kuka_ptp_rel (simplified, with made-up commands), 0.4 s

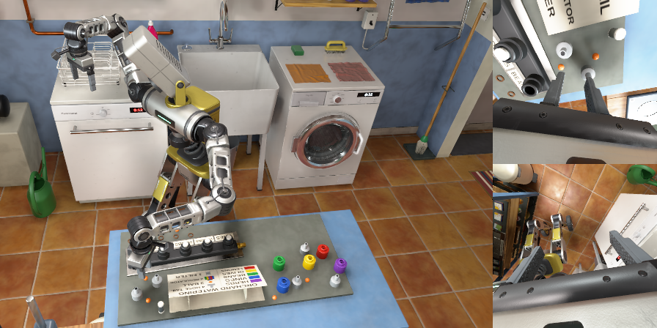R joints 19 133 17 111 -35 104 -152, 251 -316 418, 0 0 -100, 0 -100 0, 110. L joints 78 51 -71 71 -100 96 -46, 526 372 122, 0 -1 -100, 90 44 -1, 34. Torso joints 390. Base. Camera 991 1098 1316, -60 -46 -65, -66 75 8

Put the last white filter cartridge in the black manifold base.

L: PTP_REL {A1 1.05, A2 -2.56, A3 0.05, A4 -18.36, A5 -2.17, A6 -2.09, A7 0.98}
